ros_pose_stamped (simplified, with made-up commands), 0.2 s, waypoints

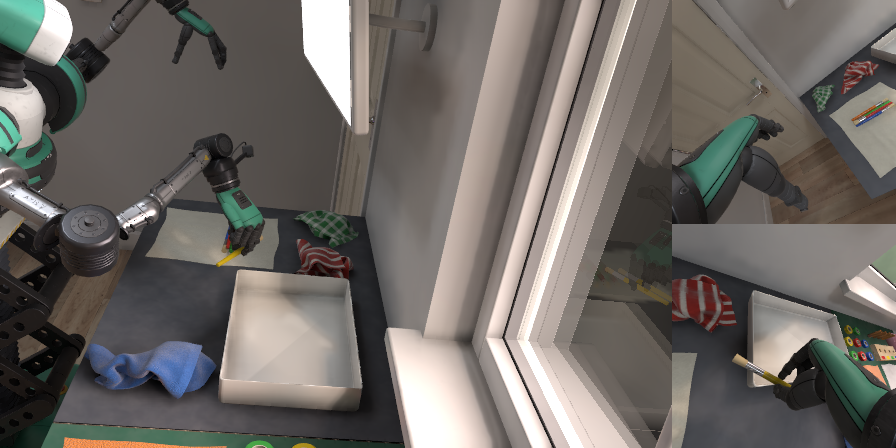R 564 -94 124, -12 9 -99, 83 -54 -15, 1, tips 15 35 124, 16 58 125, 7 45 63, -10 42 56, -22 42 51. L 393 433 380, 0 0 -100, -100 0 0, 96, tips 15 12 123, 21 -106 124, 4 -106 125, -13 -107 122, -28 -104 102. Base. Camera 620 -1323 808, 10 89 -44, 99 -5 13
right_pose: {position: {x: 0.5640, y: -0.0939, z: 0.1243}, orientation: {x: -0.876, y: -0.476, z: 0.033, w: 0.070}}
right_gripper: {position: 0.0013}
right_thumb: {thumb_x: 0.0150, thumb_y: 0.0355, thumb_z: 0.1243}
right_index: {index_x: 0.0158, index_y: 0.0581, index_z: 0.1252}
right_middle: {middle_x: 0.0067, middle_y: 0.0455, middle_z: 0.0632}
right_ring: {ring_x: -0.0099, ring_y: 0.0421, ring_z: 0.0562}
right_little: {little_x: -0.0219, little_y: 0.0422, little_z: 0.0508}
left_pose: {position: {x: 0.3926, y: 0.4330, z: 0.3798}, orientation: {x: 0.707, y: -0.707, z: 0.000, w: 0.001}}
left_gripper: {position: 0.0960}
left_thumb: {thumb_x: 0.0151, thumb_y: 0.0120, thumb_z: 0.1231}
left_index: {index_x: 0.0211, index_y: -0.1057, index_z: 0.1242}
left_middle: {middle_x: 0.0040, middle_y: -0.1062, middle_z: 0.1253}
left_ring: {ring_x: -0.0126, ring_y: -0.1069, ring_z: 0.1215}
left_little: {little_x: -0.0281, little_y: -0.1044, little_z: 0.1022}
base: {forward: 0.0000, left: 0.0000, turn_left: 0.000}

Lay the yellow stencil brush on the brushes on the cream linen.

right_pose: {position: {x: 0.5601, y: -0.0520, z: 0.1231}, orientation: {x: -0.854, y: -0.512, z: 0.038, w: 0.079}}
right_gripper: {position: 0.0000}
right_thumb: {thumb_x: 0.0160, thumb_y: 0.0452, thumb_z: 0.1212}
right_index: {index_x: 0.0168, index_y: 0.0500, index_z: 0.1223}
right_middle: {middle_x: 0.0066, middle_y: 0.0454, middle_z: 0.0631}
right_ring: {ring_x: -0.0101, ring_y: 0.0423, ring_z: 0.0561}
right_little: {little_x: -0.0216, little_y: 0.0422, little_z: 0.0507}
left_pose: {position: {x: 0.3924, y: 0.4330, z: 0.3799}, orientation: {x: 0.707, y: -0.707, z: 0.001, w: 0.001}}
base: {forward: 0.0000, left: 0.0001, turn_left: 0.000}
